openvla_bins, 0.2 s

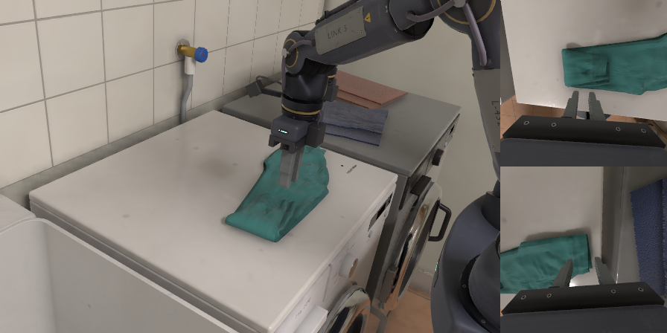R 148 -99 1174, -14 90 41, 50 -29 82, 41. L 68 19 845, -12 88 46, 51 -34 79, 19. Base. Camera 525, 10 -87 -48

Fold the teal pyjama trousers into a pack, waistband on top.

129 132 129 128 129 128 96 124 135 101 129 128 128 44 128 128 128
